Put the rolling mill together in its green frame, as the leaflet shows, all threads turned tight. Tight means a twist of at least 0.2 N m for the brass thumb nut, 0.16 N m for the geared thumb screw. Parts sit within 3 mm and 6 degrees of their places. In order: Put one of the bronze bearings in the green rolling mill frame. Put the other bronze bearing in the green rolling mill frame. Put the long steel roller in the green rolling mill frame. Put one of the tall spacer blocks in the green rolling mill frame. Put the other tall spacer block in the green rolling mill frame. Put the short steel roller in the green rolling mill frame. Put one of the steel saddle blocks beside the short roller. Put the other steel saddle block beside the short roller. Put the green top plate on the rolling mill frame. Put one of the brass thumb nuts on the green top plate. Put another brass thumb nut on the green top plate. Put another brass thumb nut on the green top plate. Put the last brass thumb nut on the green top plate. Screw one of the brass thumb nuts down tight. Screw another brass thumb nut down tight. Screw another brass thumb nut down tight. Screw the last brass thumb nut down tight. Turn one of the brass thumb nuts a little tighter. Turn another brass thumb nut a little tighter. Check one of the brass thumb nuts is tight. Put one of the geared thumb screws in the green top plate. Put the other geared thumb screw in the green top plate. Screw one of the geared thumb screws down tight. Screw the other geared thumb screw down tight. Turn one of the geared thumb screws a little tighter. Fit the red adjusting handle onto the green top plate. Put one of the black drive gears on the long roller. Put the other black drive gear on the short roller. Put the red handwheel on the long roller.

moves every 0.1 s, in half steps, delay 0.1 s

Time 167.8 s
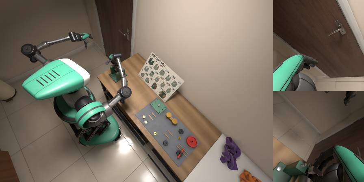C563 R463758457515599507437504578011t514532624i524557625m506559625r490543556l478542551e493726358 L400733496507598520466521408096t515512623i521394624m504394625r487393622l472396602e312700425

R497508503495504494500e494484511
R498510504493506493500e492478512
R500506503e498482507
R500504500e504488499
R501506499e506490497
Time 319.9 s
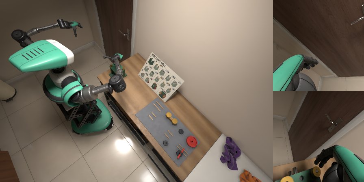C563 R471759463501600508508492599035t511521623i524570625m506570625r490540565l479540558e483687356 L368733533507598520467522408096t515512623i521394624m504394625r487393622l472396602e280700461

R503506500t502503501
Rt503503501
Rt503503500
Rt503504500
R499508501t503504500i500499500m500499500
R499510501t503507500i500495500m500495500
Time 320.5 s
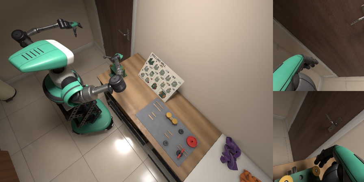C563 R471759463501600508508492599033t512522625i524570625m506570625r490540566l478539559e483687356 L368733533507598520467522408096t515512623i521394624m504394625r487393622l472396602e280700461

R498514504i500495500m500495500
Rt503507500i500494500m500495500
Rt502508500i500494500m500495500
Ri500494500m500495500
Rt503509500i500500499m500495500
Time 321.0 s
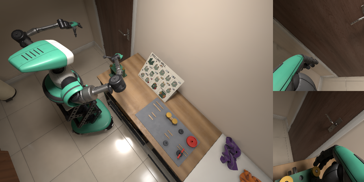C563 R471759463501600508508492599024t512524625i524563626m506563626r490540566l478539559e483687356 L367733533507598520467522408096t515512623i521394624m504394625r487393622l472396602e280700461

Rt503510499m500499499
Rt502511499
Rt502509498
Rt503517496i499494499m500492498r500500499l501500499
Rt504527491i498488497m500486495r500500497l501500497
R503510503497500500500t505534486i497484495m499482492
